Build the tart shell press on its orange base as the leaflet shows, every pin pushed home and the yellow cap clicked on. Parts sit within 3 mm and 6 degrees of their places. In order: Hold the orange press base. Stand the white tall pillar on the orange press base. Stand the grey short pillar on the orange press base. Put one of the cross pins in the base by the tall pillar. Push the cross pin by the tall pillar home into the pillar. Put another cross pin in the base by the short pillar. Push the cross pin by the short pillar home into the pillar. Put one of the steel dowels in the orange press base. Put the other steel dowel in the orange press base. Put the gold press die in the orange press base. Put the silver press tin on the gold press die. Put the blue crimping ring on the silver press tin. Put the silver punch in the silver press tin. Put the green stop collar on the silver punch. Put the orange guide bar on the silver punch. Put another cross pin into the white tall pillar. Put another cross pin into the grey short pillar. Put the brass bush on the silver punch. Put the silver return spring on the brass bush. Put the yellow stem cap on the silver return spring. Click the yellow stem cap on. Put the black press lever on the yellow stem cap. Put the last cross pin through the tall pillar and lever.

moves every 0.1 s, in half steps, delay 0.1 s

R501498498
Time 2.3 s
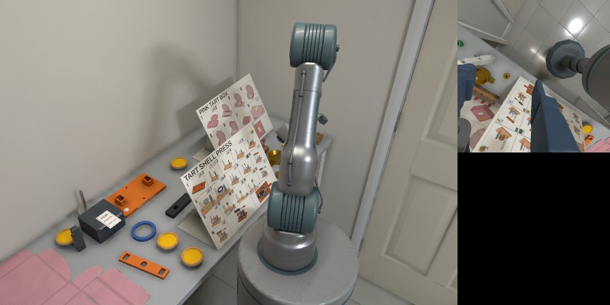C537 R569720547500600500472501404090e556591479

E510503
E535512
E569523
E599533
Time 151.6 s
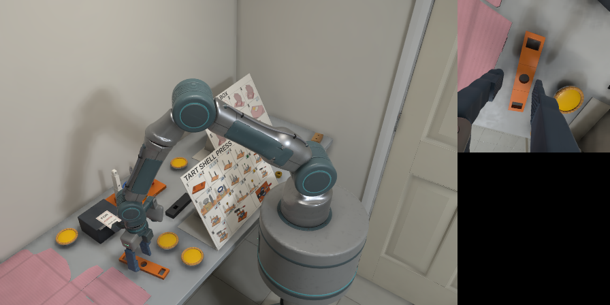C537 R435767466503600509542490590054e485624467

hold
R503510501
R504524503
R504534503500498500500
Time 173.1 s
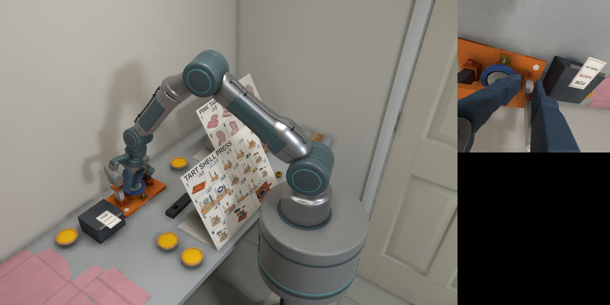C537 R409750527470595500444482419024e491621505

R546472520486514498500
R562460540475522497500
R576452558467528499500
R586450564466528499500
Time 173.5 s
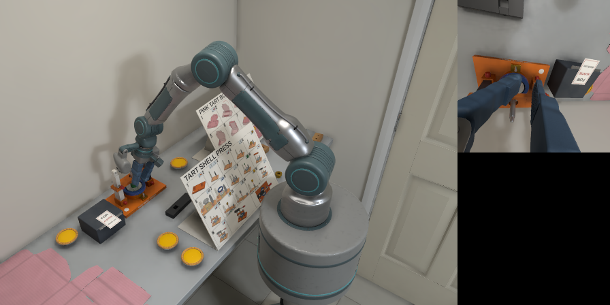C537 R422743535470595490432471432024e500614512

R589450565467528497500
R591454566468528497500
R591458569470528498500
R590462570469528499500
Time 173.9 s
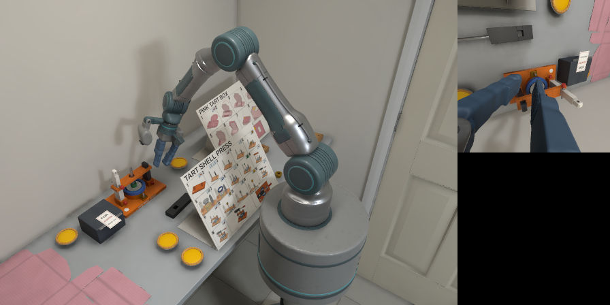C537 R441733550466591474420458457024e514608523

R591466571469528498500
R592472571467528499500
R591478571467528500500
R592484572468528500500
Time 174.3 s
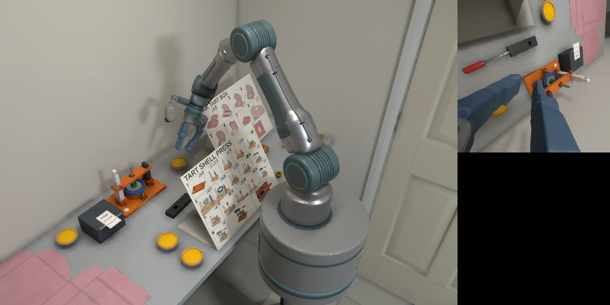C537 R461727566459582461414451486024e527609535

R591490575466528501500
R591494574464530502500
R591502575465530502500
R590506574465530502500
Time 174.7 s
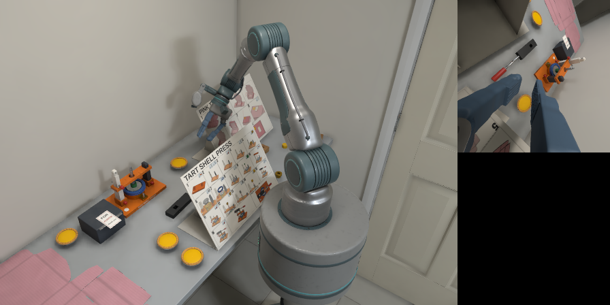C537 R480726583448570451415450519024e539617550

R589512571463530503500
R591518568461532505500
R592528567462532505500
R591534562460532505500
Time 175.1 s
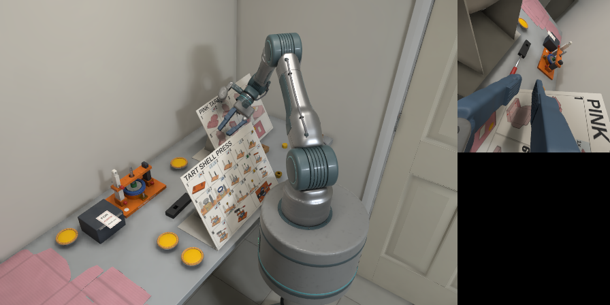C537 R500731599434553447425458551024e553632565

R590542556458532507500
R589550547457532508500
R588560534454532507500
R585568523454530506500
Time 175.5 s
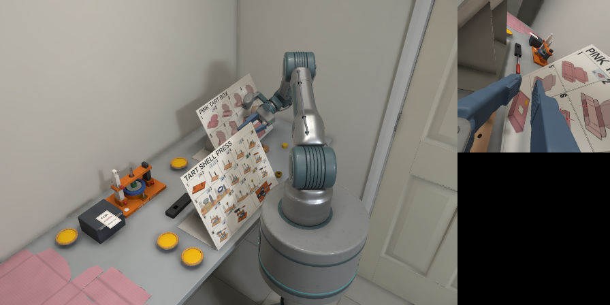C537 R517740609421535450440474576024e566648573

R577572508456528508500
R565570496459526508500
R545554490472518506500
R525534492488508503500
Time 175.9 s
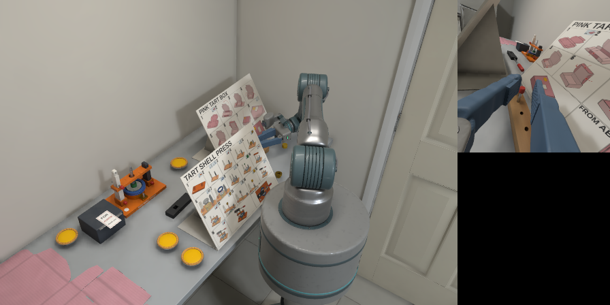C537 R533756611410515459458498591024e581671578

R510514494496502498500
hold
hold
hold
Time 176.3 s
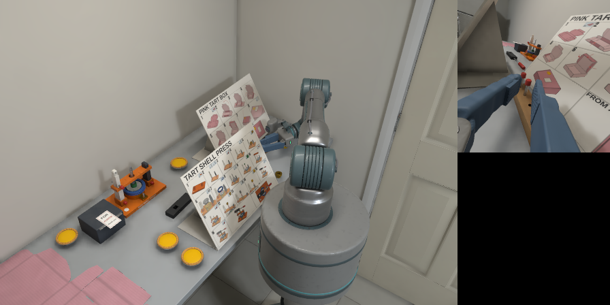C537 R535759610409514460460501591024e584676578

hold
hold
R502496494
hold
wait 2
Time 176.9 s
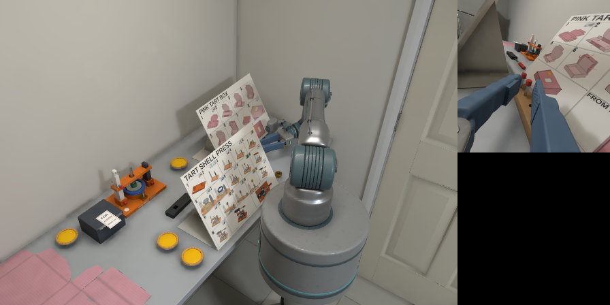C537 R535759610410514460460501591024e584675578

R488500492502502501500
R473502485504502499500
R465502479
R463502479
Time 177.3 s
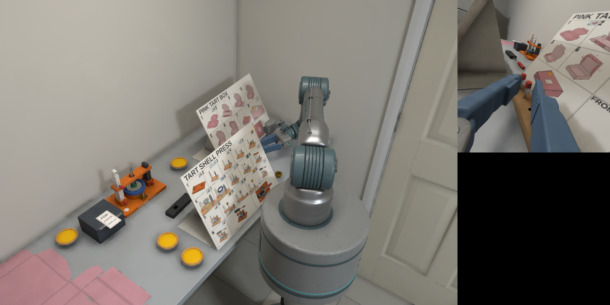C537 R531759608409515461460500592024e582674578

R473502482
R484500487500500500476
R494498493
hold
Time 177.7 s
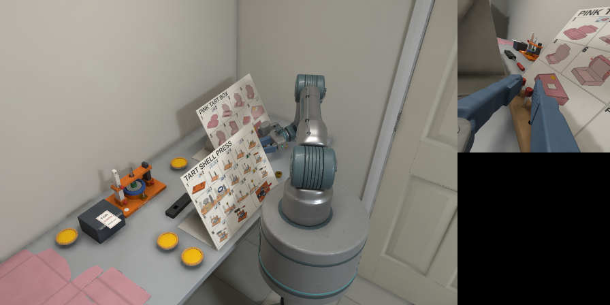C537 R525760605409515461460500592015e579672578

R501498498
R502496496
R502488496
R501478498
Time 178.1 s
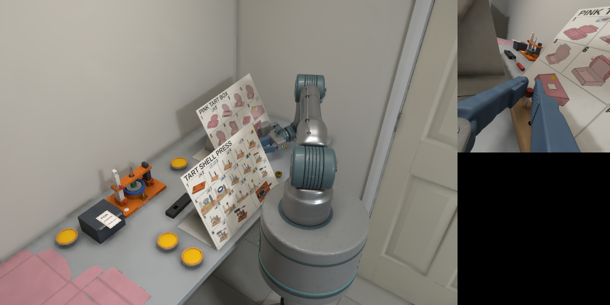C537 R525760605409515461460500592012e578671578

R501470498
R499466497502500501500
R490460498510496498500
R477452498518490493500
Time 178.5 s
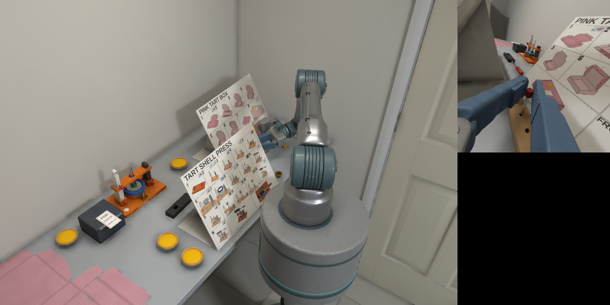C537 R525754605409516461460499592012e578667578

R457438490530482486500
R442426483541472479500
R432422470545466478500
R425428458545462480500
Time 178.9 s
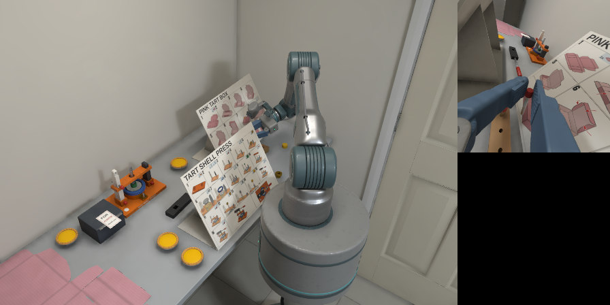C537 R514741603419537454445482582012e569648573

R425438446542460485500
R423446439541458488500
R422456433539458490500
R421464426539456489500
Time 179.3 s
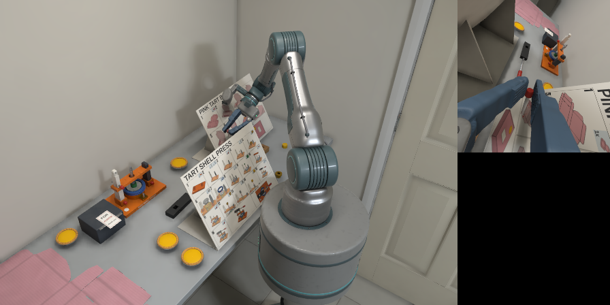C537 R495728590443563448419467549012e548621557

R422474424537454493500
R420484421538452496500
R421496421538452497500
R422504420538452498500
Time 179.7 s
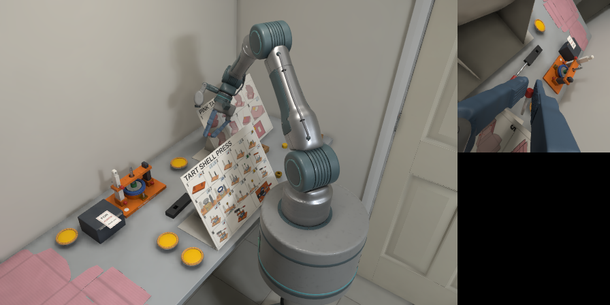C537 R480725575462578451408463512012e537612545

R424516421538452501500
R425528422536454502500
R425540426536454505500
R424548432538454507500
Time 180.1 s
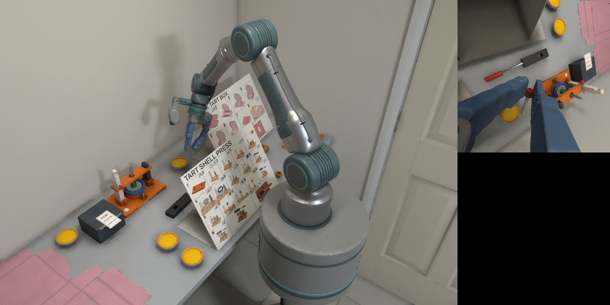C537 R463730558477591464411466469012e524607531

R423556440538454508500
R423562450537456509500
R426566469534460511500
R431562490530466511500
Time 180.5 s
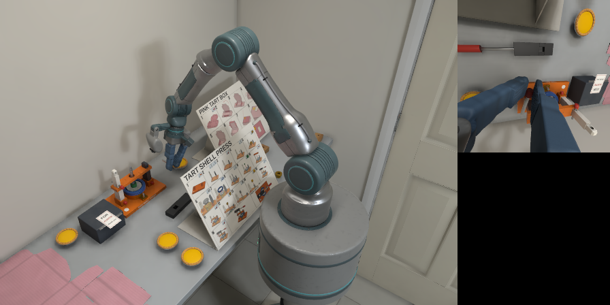C537 R445743547482597483430475433012e511609521

R452546505522476509500
R472526511514486507500
R489508509
hold
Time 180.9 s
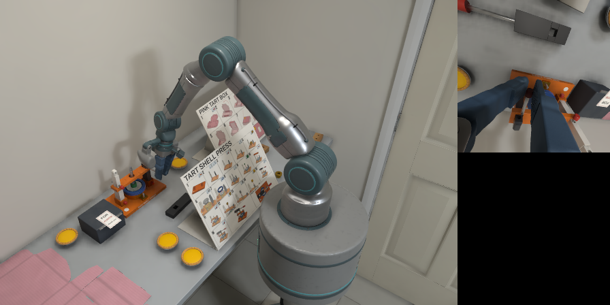C537 R435752548478597494444482419012e502616519

R503498500
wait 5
R503498498
hold
hold
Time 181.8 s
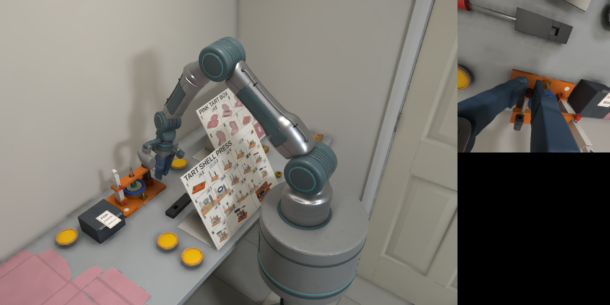C537 R436752548478597494443482419012e502616519

R502496499
R500498500501500502500
R495500504501502502500
R492500506501504502500
R489498506
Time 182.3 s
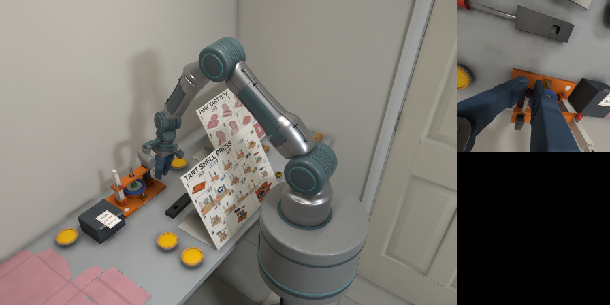C537 R435752549477597495443482420012e501617519

R489498506
R489498506
R495498504
hold
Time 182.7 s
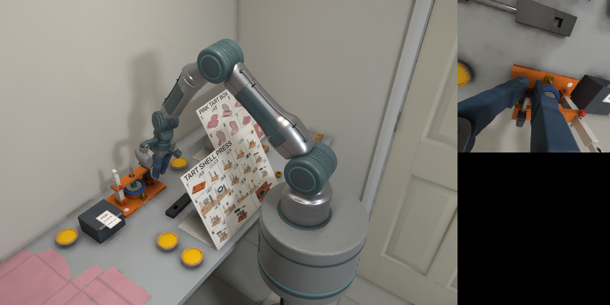C537 R432753550477597495442482420012e500618520

R502496499
hold
hold
R494496502
R488496507
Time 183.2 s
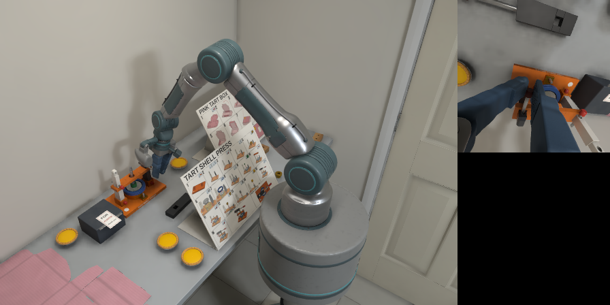C537 R432752551477597495442482420012e500618520

R483498511
R483498513
R484498512
R486498508501500502512
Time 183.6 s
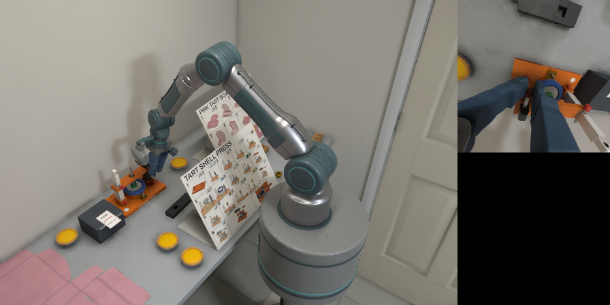C537 R428752554477597495442482420012e499621521

R492498503
hold
R502496499500500500500
hold
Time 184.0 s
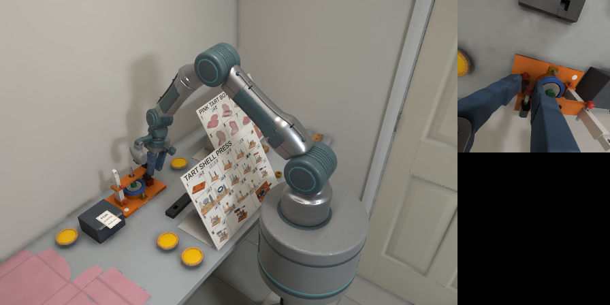C537 R427752555477597495442482420024e498622522

R499496496
R498498491
R507498487
R519496483
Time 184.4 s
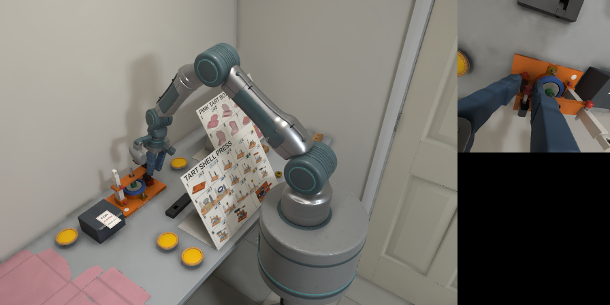C537 R427753554477597495442482420024e498622521

R524494482
R523496484
R519494495
R513490507
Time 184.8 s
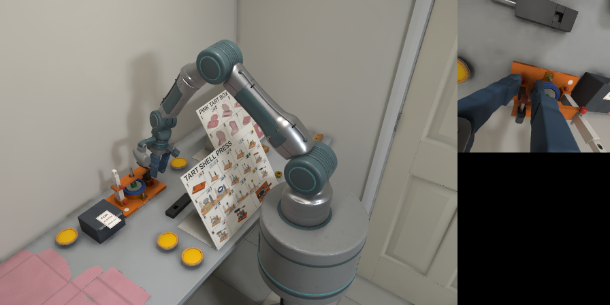C537 R431752551477597495442482420024e500619520

R513488513
R510488513
R503492510
R493496508
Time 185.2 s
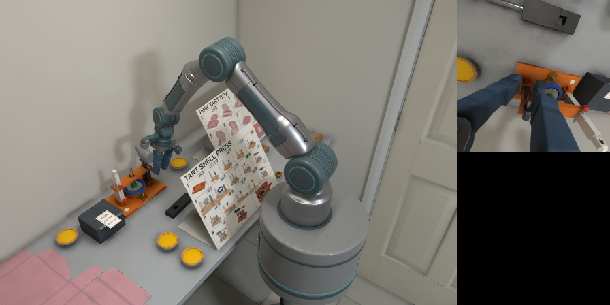C537 R433750554476597495442482420024e502618521

R488498507
R488498507
R495498504
hold
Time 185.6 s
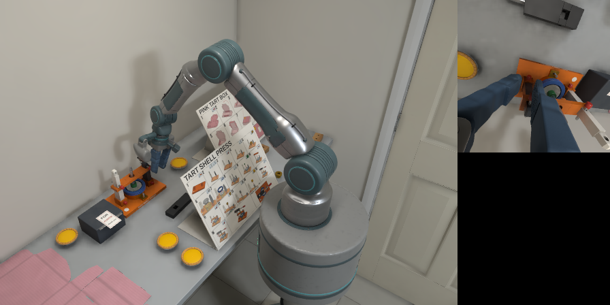C537 R430750556477597495442482420024e501619522

hold
hold
hold
hold
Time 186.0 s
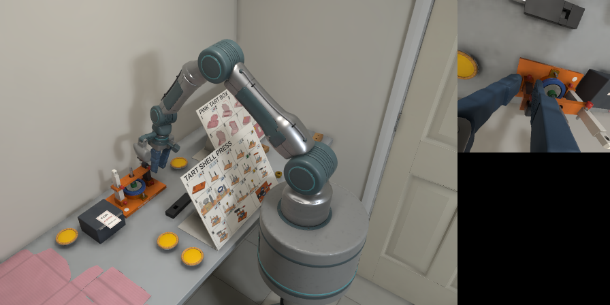C537 R430750556477597495442482420024e501620522

hold
hold
R503496498500500500522
R512492496
R526486498500498500500
